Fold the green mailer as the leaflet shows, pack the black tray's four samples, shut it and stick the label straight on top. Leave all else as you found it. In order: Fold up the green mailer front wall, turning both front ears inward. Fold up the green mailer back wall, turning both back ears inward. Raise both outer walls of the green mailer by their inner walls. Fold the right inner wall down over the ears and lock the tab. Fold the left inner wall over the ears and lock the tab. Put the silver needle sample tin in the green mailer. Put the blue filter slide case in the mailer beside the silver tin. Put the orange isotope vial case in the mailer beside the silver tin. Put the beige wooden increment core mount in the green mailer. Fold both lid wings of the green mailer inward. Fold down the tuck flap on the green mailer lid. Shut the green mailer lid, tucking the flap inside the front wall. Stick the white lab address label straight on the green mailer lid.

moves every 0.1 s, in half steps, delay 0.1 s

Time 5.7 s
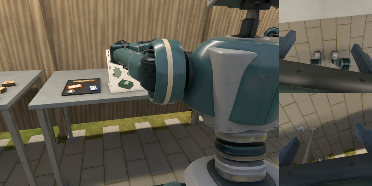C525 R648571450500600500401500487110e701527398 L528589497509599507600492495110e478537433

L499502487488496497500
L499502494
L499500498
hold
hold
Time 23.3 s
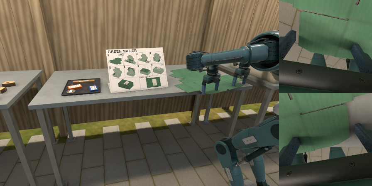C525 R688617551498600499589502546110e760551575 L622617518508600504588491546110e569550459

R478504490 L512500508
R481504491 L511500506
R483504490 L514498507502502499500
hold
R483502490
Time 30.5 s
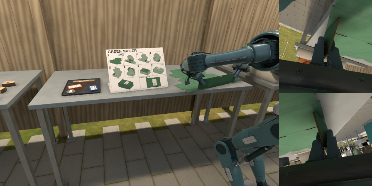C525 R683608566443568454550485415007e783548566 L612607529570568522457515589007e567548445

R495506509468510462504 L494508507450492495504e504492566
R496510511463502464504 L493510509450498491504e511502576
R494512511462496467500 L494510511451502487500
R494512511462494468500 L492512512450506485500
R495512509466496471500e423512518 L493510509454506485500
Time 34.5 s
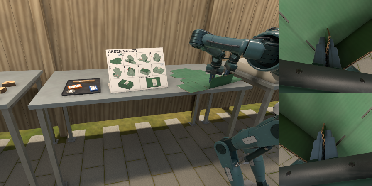C525 R664608561480598509510493599003e741526578 L631608543502598522591507459003e578526485

hold
hold
R500500500498500501504
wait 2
R506498515497528503490 L486498502502472495490
R512498528496560506500 L469498505504440494500
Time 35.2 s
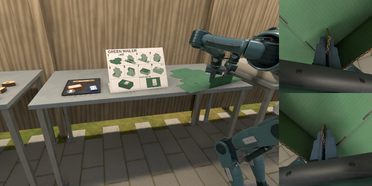C525 R664608562480597509513493599002e742527578 L631608543502598522592507461003e577526485

R516498532497570508500 L462498503507430495500e492502486
R518498531497570508500 L463498501507430495500e492500486
R523496527495572509500 L463496494507428495500
R527496523495570509500 L465496489506430493500
R530496520495572509500e522502499 L467494484506428493500
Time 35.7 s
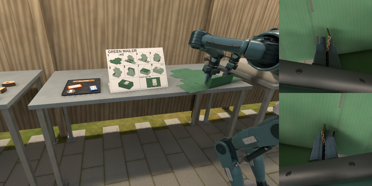C525 R668607570483596521572497570002e746529578 L622607543491597525596502527002e575527481

R531496515495566509528 L471496482507434495528
R519496509496540506500 L482496488505458496500
R507498501497514503500
R500500500
hold
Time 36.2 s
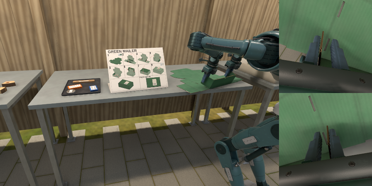C525 R673607572487596525593503537021e749529578 L617606540485596523579497562026e574528478

hold
R501494497500500500503 L501494497500500500503
R508460488501504502500 L506460489503496501500
R515424478502508504504 L510424478504492500505e495458478
R517416479502514504500 L509416476504486500500e498454479
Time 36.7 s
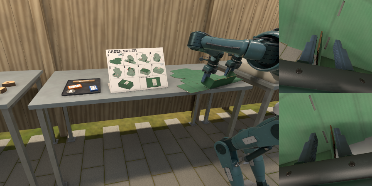C525 R674603571487596525593503536033e750527578 L617603539485596524578497562033e573527477

R514428492499522503512 L502428484502478499512e500462485
R506454515493542503500 L485454500499458492500e500478491
R502478534484562503514 L471476515495436485514
R499492544480572504500 L462490523495426483500
R498496546480574504514e492502501 L461496526495426483513
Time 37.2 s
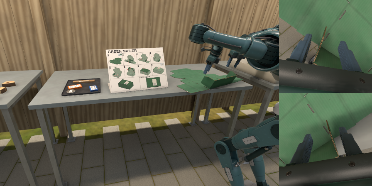C525 R677587573493597523600508497060e753521577 L614586538483597517547492588060e573519474

R497496547482574503500e487498501 L461498526495428483500
R497496547482574503514 L461498526495426483514
R496498545482572503500 L462496527495426485500
R494498546482574503511 L463496529495426485511e505502511
R490500543485574505500 L467502530496428486500e506502515
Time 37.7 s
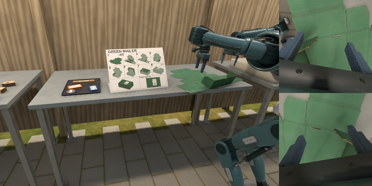C525 R676586586501600507572504431087e750522577 L603585545493600503476496597087e574521477

R487506540489572505504 L472506532497428488504e507506517
R479514537493574503500 L478514536499426492500
R473522533496576502504 L483520540501424497504
R470524532498574501500e461504501 L485524541500424500500
R472524532498576501503 L488524542500424500504
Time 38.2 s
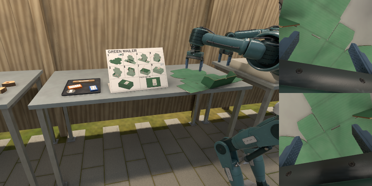C525 R670589596499600499509499400099e742525578 L597589555501600500419501558099e577524484

R470522532498576501500 L488524542502426499500
R470526532496576502504 L487524540502424499503e519510529
R470524532498576501500 L485524541501424497500e522508532
R472524532498574501504 L485522541501426497504
R472524532498574501500 L487524540499426498500
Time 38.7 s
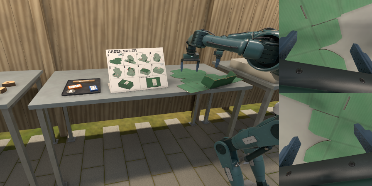C525 R662596605498600498441497420110e731529578 L593596567503600501401504489109e583528493

R474522531498570501500e460516493 L488522538500430500500
R482514519498544501500e475506493 L493514525500456500500
R494504507 L497504508
hold
hold
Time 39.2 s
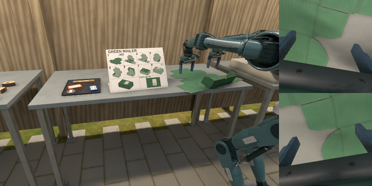C525 R658600610496600497413496450110e725531577 L591599573504600502413504450110e588531498

R501528497 L500528500
R504556494500502500500 L501556497
R506568493 L503568497500502500500
R505562496 L504562498
R501546497 L504546498
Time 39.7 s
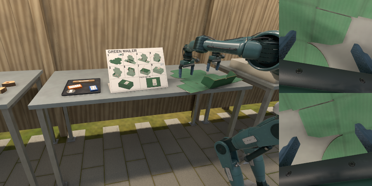C525 R658611609496600497413496451110e725538577 L592611573504600502413504451110e588538499

R499530498 L502530499
R499520498 L500520500
R500516500 L500516500
Re497498499 L500512500
R500510500500500500500 Le501498502
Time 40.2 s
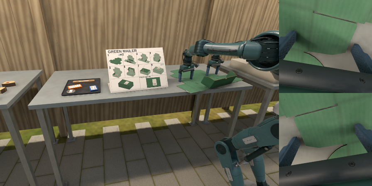C525 R659617609496600498413496451110e724541576 L592617573503600502413504451110e589541500

hold
hold
R495508498 L506508504
R489506494 L511506506
R483504490 L517506510
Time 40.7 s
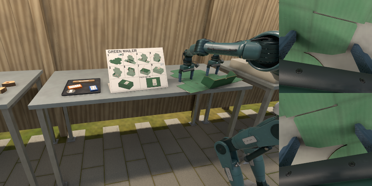C525 R658617609498600499413498451110e723540576 L592617573503600502413503451110e590540500

R480504489 L520506511
R483504490 L517506510
R484504489 L514506507
L513506505
L513504505
R484500489 L513502505
R484498489499500503500 L513498505500502500500
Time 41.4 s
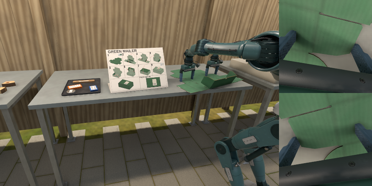C525 R657617608498600499413498451110e722540576 L594617574503600502413503451110e591540501

R484494489503500497500 L513494505496502506500
R484488489505498491500 L516490506493500509500
R484482489504498494500 L517484508496500506500
R482476488501500497500 L519478509499502503500
R478474485 L522474510
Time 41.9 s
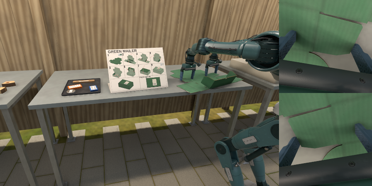C525 R656615608505600503413506452110e718539575 L594615574495600497413494451110e594538504

R476474484 L524472511
R475474483494498507500 L527474512
R475474483494498511500 L525476513504502489500
R490480491488498523500 L511482504512502477500
R510486502478498536500e572500521 L492486492521500463500
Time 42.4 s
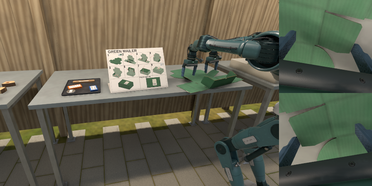C525 R653607606503600502413504451110e720535576 L597606576497600498413496451110e592534503

R528492514473500544500 L476492484524500455500e435514430
R535492520475500543500 L467492479525500457500e442522431
R524496516484500529500 L477494486516500471500e467516453
hold
hold
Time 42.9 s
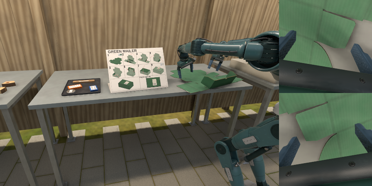C525 R659605609471594484418467454110e737538578 L592604572529595516417533454110e580538490

hold
R506510504493500514500 L495510498509500485500
R509520507484500529500 L489520496518500471500
R508520503484502529500 L491520495516500471500
R499512498488502523500 L501512502513500479500
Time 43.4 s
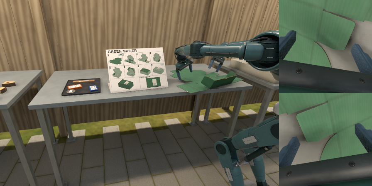C525 R660608610459588477423453457110e742544578 L590607572541588523423547457110e578545486

R491504495491500515500 L509504507509500485500
R486498493493500509485 L515498509506500489485
R483494490495498509500 L517494510504500489500
R483490490496500511473 L517490510505500491476
R488490492497500508500 L514492507504500494500
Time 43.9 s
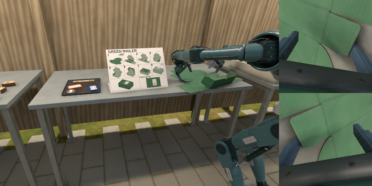C525 R657607609448580471430441461095e743548577 L593607574552580529430560461092e579548485

R491494493499500503478 L511494504501500497481
R492496497 L508494503
R494496496500500500483 L506494504500500500483
R497500499499498498500 L503502503498500501500
R498508501498498494483 L501508502496502502483
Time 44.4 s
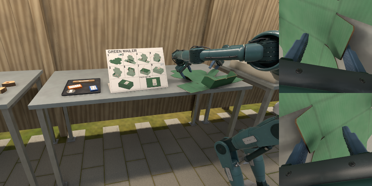C525 R655606607446579470431439461057e742548577 L595605575554579530431561461057e579548486

R499514503497498493500 L496514502494504502500
R501518502499496492482 L496518500493504503482
R502520506499496492500 L496520500491504504500
R502518504499496492465 L496518502493504503465
R501512502 L498510501496502502500
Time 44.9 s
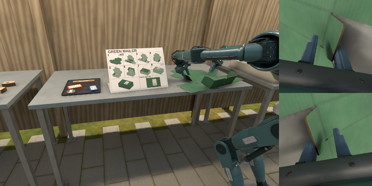C525 R655610608453582467428443460026e735549577 L595609575552582523428557460026e584549491

hold
hold
L497502499498500501500
hold
hold
